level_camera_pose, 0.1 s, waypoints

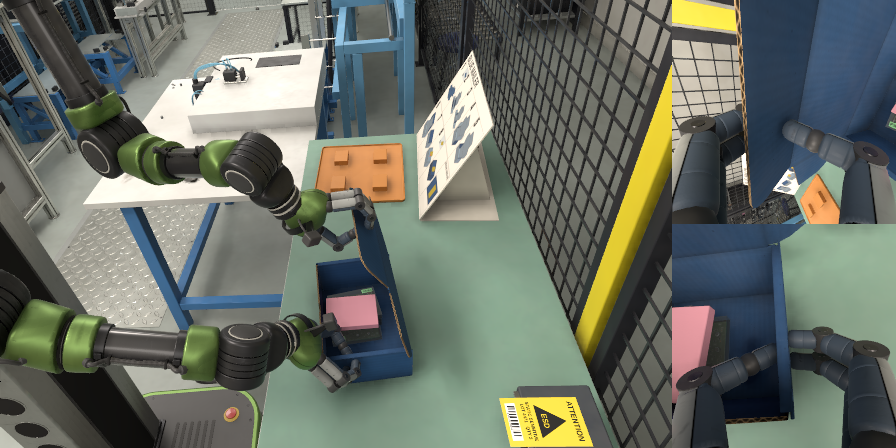R -39 732 490, 71 71 5, 8 0 -100, 4, tips 0 -11 128, 12 10 130, -12 10 130. L 7 543 636, 91 41 9, -41 91 -4, 0, tips 0 8 126, 12 -9 130, -12 -9 130. Base. Camera 788, -6 64 77, 100 10 0
R490683372571571505508500400004t500500500i500500500m500500500 L502636409591541509459591496000t500500500i500500500m500500500 B500500500

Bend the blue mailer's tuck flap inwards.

R490683372569572506508500400000t500517487i500485491m500487493 L507636410598519509481598499000t500487492i500511493m500515490
